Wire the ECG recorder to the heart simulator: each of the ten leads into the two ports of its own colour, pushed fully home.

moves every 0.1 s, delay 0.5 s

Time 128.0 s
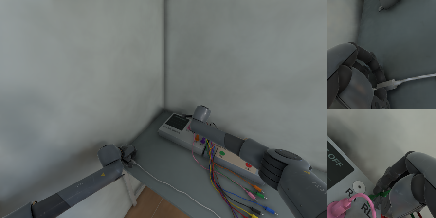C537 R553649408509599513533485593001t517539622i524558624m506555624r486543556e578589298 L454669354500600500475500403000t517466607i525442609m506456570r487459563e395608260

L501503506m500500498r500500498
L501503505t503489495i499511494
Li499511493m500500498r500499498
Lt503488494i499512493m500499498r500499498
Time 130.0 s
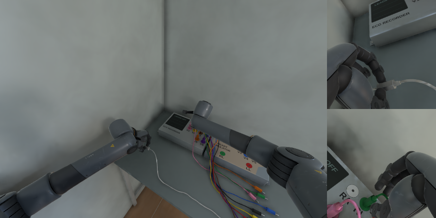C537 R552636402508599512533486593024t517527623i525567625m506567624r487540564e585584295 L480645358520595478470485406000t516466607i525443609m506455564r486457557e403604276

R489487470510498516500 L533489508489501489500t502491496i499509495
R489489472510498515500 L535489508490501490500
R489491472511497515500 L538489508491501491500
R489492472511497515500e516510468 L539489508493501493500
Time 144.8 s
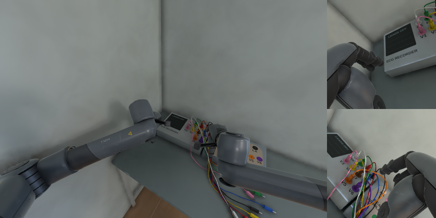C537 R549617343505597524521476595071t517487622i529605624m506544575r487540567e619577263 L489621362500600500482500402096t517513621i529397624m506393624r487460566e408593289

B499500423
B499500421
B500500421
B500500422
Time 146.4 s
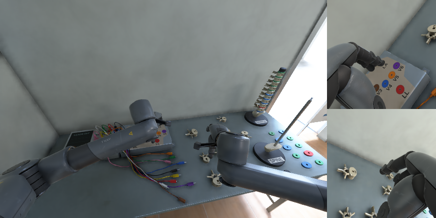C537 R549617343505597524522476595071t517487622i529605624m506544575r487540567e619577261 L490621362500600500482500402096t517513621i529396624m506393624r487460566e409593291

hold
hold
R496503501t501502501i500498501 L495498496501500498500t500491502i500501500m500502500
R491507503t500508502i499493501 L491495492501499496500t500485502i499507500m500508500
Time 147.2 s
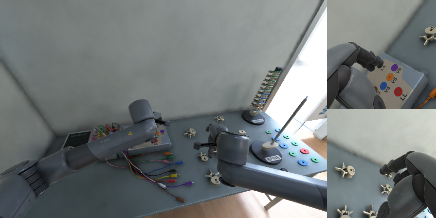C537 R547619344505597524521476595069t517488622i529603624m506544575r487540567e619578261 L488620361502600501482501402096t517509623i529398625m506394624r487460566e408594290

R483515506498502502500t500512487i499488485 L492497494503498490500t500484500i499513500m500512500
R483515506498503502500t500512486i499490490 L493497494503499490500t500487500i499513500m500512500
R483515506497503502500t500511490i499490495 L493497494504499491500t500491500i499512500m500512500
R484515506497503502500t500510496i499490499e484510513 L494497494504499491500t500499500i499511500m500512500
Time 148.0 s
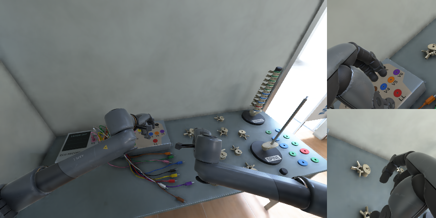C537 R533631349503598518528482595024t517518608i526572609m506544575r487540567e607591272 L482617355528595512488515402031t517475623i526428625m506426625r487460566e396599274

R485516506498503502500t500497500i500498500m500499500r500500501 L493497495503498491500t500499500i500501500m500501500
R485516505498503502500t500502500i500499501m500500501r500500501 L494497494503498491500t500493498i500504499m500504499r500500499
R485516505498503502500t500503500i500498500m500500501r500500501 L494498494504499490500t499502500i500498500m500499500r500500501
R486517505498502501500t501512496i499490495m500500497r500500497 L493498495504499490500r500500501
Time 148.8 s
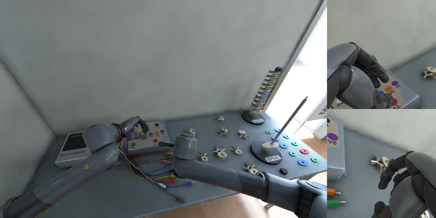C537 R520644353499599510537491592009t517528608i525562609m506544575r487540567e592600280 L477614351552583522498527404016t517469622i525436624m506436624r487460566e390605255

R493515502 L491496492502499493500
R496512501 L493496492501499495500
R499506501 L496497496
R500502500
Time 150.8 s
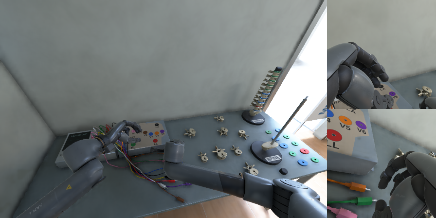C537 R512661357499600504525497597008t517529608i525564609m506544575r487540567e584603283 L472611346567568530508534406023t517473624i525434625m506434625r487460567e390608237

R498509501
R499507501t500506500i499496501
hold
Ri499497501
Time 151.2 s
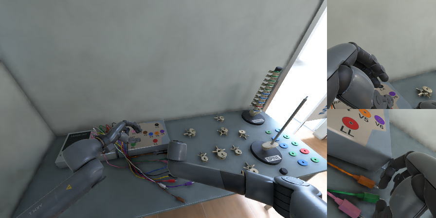C537 R512667358500600500514500599008t517529608i525563609m506544575r487540567e583602284 L471611346567568530508534406023t517473624i525434625m506434625r487460567e390608238

Rt501501499i500500501
Rt501503498i500499499m500500498r500500498
Rt501504498i500498499m500500497r500500497
Rm500500497
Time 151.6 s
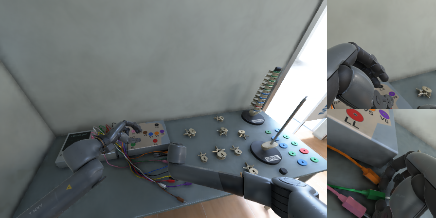C537 R512669359500600501514499599003t517532608i525559608m506544575r487540567e583603284 L471611346567568530508534406023t517473624i525434625m506434625r487460567e390608238

Rm500500498r500500498
hold
hold
Rt500502499i500499500
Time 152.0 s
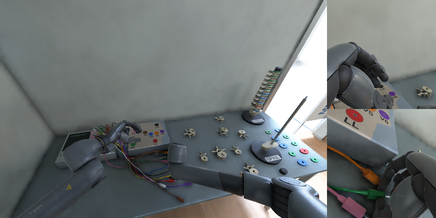C537 R512669359500600501514499599002t517533607i525558607m506544573r487540565e583603284 L471611346567568530508534406023t517473624i525434625m506434625r487460567e390608238

Rt500499500i500499500r500500501
Ri500501500
Rt500498500i500502500
hold
R498503499
R498502499i500502501
R497501499
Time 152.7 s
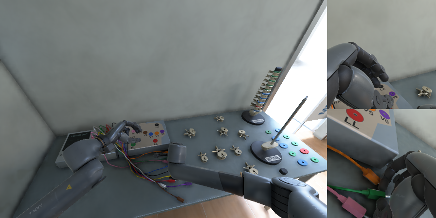C537 R512669359500600501514499599003t517532608i525558607m506544571r487540564e583603284 L471611346567568530508534406023t517473624i525434625m506434625r487460567e390608238

R496501499i500502502
R495501499i500502502
R495502499t501506500i500499503m500500504r500500503
R496503499i500498502
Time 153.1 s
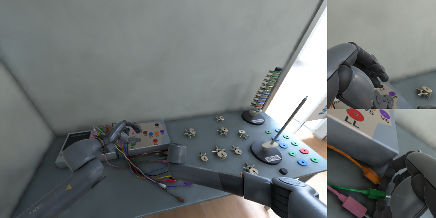C537 R512669359500600501514499599004t517531607i525559606m506544571r487540564e583603284 L471611346567568530508534406023t517473624i525434625m506434625r487460567e389608238

Rt501500500i500502501r500500502
Rt501503498i500498498m500500499r500500499
Rt502508496i500493496m500500497r500500497
Rt502512495i499491495
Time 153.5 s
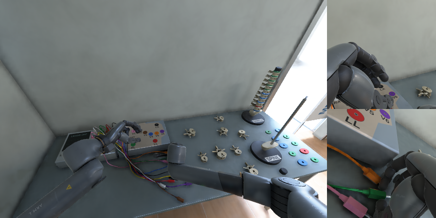C537 R511669358500600501514499599004t517531607i525559608m506544572r487540565e582603284 L471611346567568530508534406023t517473624i525434625m506434625r487460567e389608238

Rt502510496m500500497r500500497
Rt502507497i500494498m500500497r500500497
R499496500t502504499i500497500m500500497r500500497 L501500501
R499486500t501502499i500498500m500500497r500501498 L503500501
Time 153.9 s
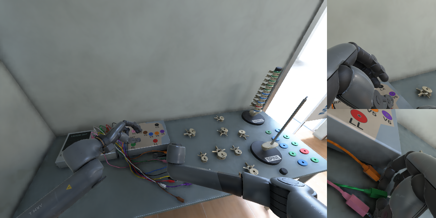C537 R510670358500600501514499599001t517533607i525559607m506544573r487540566e582603284 L471611346567568530508534406023t517473624i525434625m506434625r487460567e389608238

R498475499498500503500t501502500m500500499 L504501502
R496467499496499509500t501504499i500496498 L506501502
R495467499494498513500e515488500 L508502502e503503506
R495473499493498515500t501505498i500495497m500500498r500500499 L509503502
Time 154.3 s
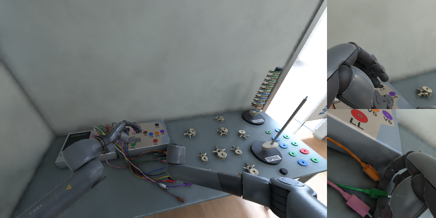C537 R510670358500600500514500599000t517534607i525558607m506544570r487540562e582603284 L472611346567568530508534406023t517473624i525434625m506434625r487460567e390608238

R495479499492498515500i500495498m500500497r500501498 L508503502
R495482499492498515500r500501497 L507503502
R494483499493498515500m500500497 L507503502
R493484499493498515500 L507504502
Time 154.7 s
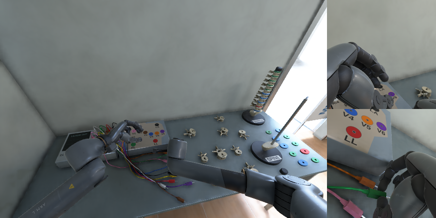C537 R509658358491600496512505599000t517535607i525558608m506544569r487541561e587600284 L474611347567568530508534406023t517473624i525434625m506434625r487460567e391609240

R493483498493498515500 L507505502
R492483498493498516500 L506505502
R489482498493498516500 L506504502
R487480497493498515500 L506505502
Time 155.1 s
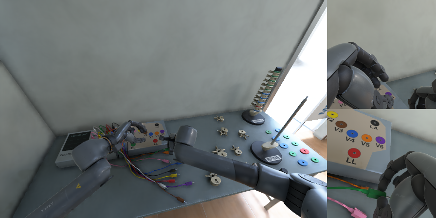C537 R506649357470594485507518598000t517535607i525558609m506544566r487542558e592597283 L477612348567568530508534406023t517473624i525434625m506434625r487460567e394612241

R485480496494498512500 L505505501
R485483496496499508500e498497504 L504504501
R489488497498500504500m500501499r500501499
R495494499 L501500500
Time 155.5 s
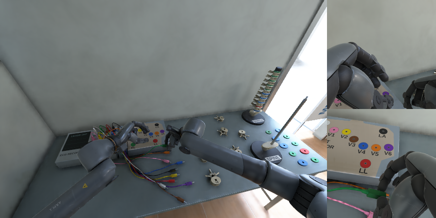C537 R501642355450583474498529596000t517535607i525558609m506544564r487542558e594597282 L480614349567568530508534406023t517473624i525434625m506434625r487460567e396614243

hold
hold
hold
L501506501500501496500
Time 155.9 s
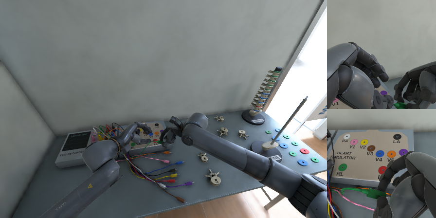C537 R495633354439572468491535593000t517535607i525558609m506544564r487542557e593596283 L482616349567568530508534406023t517473624i525434625m506434625r487460567e398615243

L502512502500502492500
L503515503500502489500
L504515504500502487500
L506515504499502490500
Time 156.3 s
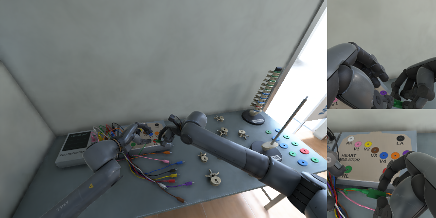C537 R494632354438572467491535593000t517535607i525558609m506545563r486543557e593596283 L482616349567568530508534406023t517473624i525434625m506434625r487460567e398615243

L509516503499501494500
L512515503
L513513503t500497500i500502500m500503500
L510508503t500494500i500505500m500506500
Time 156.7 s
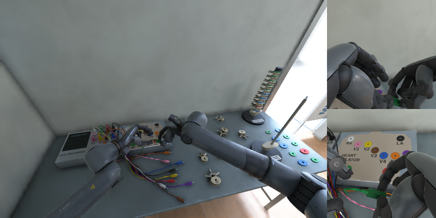C537 R494632354438572467491535593000t517535607i525558609m506545563r486543557e593596283 L484621350576559528510533406023t517473624i525434625m506434625r487460567e401618240

Rt500504499 L506505501
L502502500t500495500i500505500m500506500
Lt500495500i500505500m500505500
Rt501505498i500494497 Lt500498500i500503500m500501500
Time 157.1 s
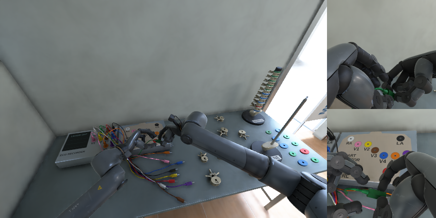C537 R494632354438572467491535593000t517535607i525558609m506545563r486543557e593596283 L488627352581553526511531405023t517473624i525434625m506434625r487460567e406621240

Lt501490497i500505498m500505497r500500499
Lt503477491i499512496m500512494r500500497
Lt504470487i499515494m500515493
L500500500t504471486i499515494m500514493r500500497
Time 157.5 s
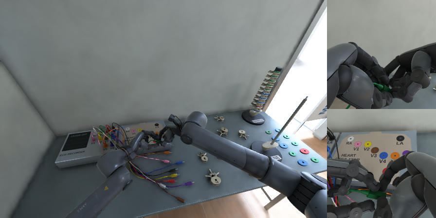C537 R494632354438572467491535593000t516534608i525558609m506545563r486543557e593596283 L490629352581553527511531405010t517467624i525439625m506441625r487460567e408622241

Rt501504499i500496498 Lt503475489i499513495m500512494r500500497
R499500499t500501500i500499499 L499499500t502482493i499509497m500509496r500500497
R498499499t500499500i500501500 L498498500i499510497r500500497
Rt500498500i500501500 Lt503478491i499512496m500511495r500500497
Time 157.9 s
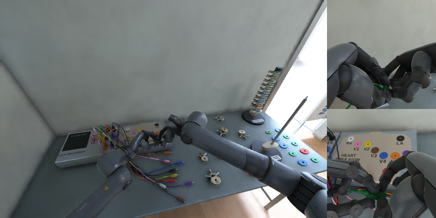C537 R494632354438572467491535593000t517534607i525558609m506545563r486543557e593596283 L490629352581553526511531405003t517462623i524442624m506444624r487460565e408622241

Rt500497500i500502500
R501499500t500497500i500503500 Lt503477490i499513495m500512494r500499497
R503499501t500495500i501506500m500500502r500499501
R507497503m500500506r500499505
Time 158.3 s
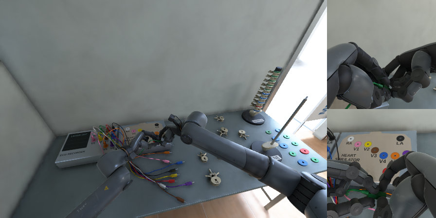C537 R494632354438572467491535593001t517534607i525559609m506545563r486543557e593596283 L490629352581553527511531405003t517462623i524442625m506444624r487460561e407622241

R511495504 Lr500499499
R513494505m500500506r500499505
R513494505m500500505r500499505
Rm500499505r500499504
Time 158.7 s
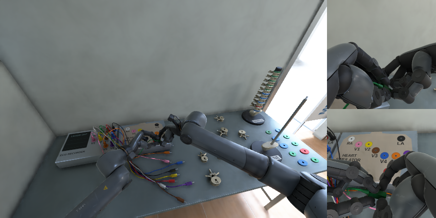C537 R494632354438572467491535593006t517531607i525562609m506545563r486543557e593596283 L490629352581553527511531405002t517462623i524442625m506444624r487459558e407622241

R502499501r500499503
R500500500t501500500
Rm500500501
R501500500t501501500i500498500 L498499500
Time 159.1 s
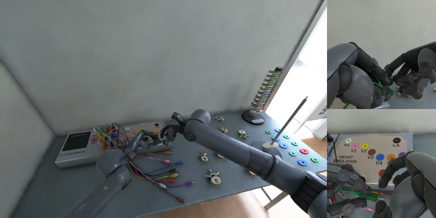C537 R499630355438572467491535593010t517528607i526565609m506545570r487542563e595594282 L490629352581553527511531405002t517462623i524442625m506444624r487458557e407622241

R507505498501500498500t500503499i500497499 L491496501500500503500
R514509495502501496500t500501500i500499500 L483492503499500507500
R516511493504502492500t500504499i500497499m500500499r500500499 L479491506497499512500
R515512494505502489500t500500501i500500501m500500501r500500501 L480492508496498516500
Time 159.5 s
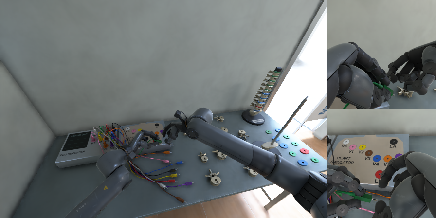C537 R500630356438572467491535593010t517528607i526565609m506544574r487540566e596594282 L490629352581553527511531405002t517462623i524442625m506444624r487458557e407622241

R514511494505502487500m500500501r500500501 L483494508496498519500
R512510495505503487500 L485496508496498519500
R511509495506503486500t500499500i500501500 L487498508495498518500e486480525
R510508495506503486500 L488498507495499518500
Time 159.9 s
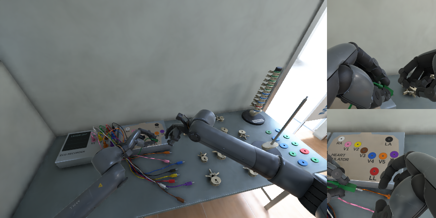C537 R505633354443576471495532594007t517530607i525563608m506544575r487540566e598594280 L483627354575561526508530405002t517462623i524442625m506444624r487458557e401617244

R509508496506503487500 L488498508496499519500t503476490m500513494r500499500
R508509496505502487500 L488500508496498519500t504472488i499515494m500514493
R508510495505502487500 L488501508496498519500t503477490i499513495m500512494
R509510496506503487500e498499503 L488502508496499518500
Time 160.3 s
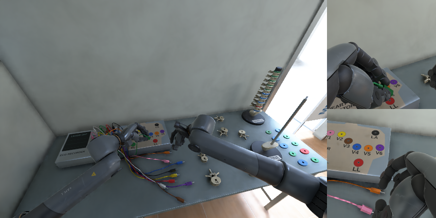C537 R512638352460590481506523597007t517530608i525563609m506544575r487540567e600593279 L475625357552582522503524403002t517462623i524442625m506444624r487458557e394609253

R510511495506503487500 L487503510496498518500t503476490m500513494
R511513495505502487500 L485507511496498518500t503477490m500512494
R512519494505502487500 L481517513496499515500
R514524494505502489500 L478527515497499511500
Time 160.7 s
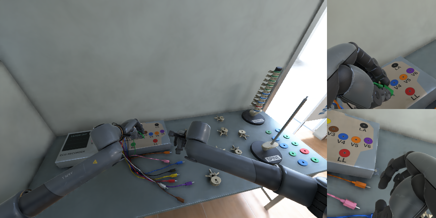C537 R516642351478597490513513598008t517529608i525564609m506544575r487540567e599594279 L469626361526595518499519402002t517462623i524442625m506444624r486457557e392602264

R511523496503501494500 L484528510499499506500
R506518498 L493524504
R503511498 L498514501500500500500
hold
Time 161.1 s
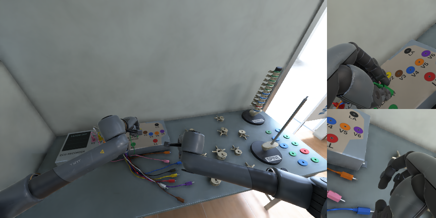C537 R521649349496600499518502598008t517529608i525564609m506544575r487540567e598595279 L460631366503599513498513401002t517462623i524442625m506444625r486457557e394598272

hold
hold
R499505502 L499505500500500501500
R498512503 L498510501
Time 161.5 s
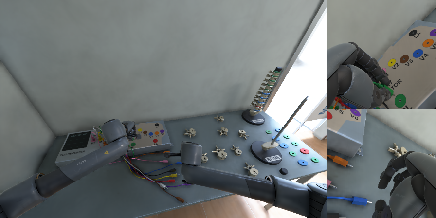C537 R524656348500600500519500598008t517529608i525564609m506544575r487540567e598598277 L457640368499599512498512401002t517462623i524442625m506444625r486457557e395600271

R497517503 L499511501499500501500
R497519502500499500500e494504502 L500509500
R498520501 L500507500
R499519501 L500506500e499499500
R499516500 L500505500
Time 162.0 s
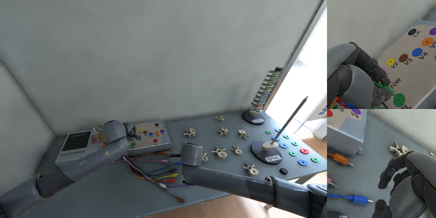C537 R524658349500600500519500598008t517529608i525564609m506544575r487540567e597599277 L457642368499599512498512401002t517462623i524442625m506444625r486457557e395600271

R499511500t500503500i500497500 L500505500
Rt500505500i500495500 L500506500
R500501500i500495500 L500508499t503476489m500513493
L500510499500500500500t503473487i499515494m500514492
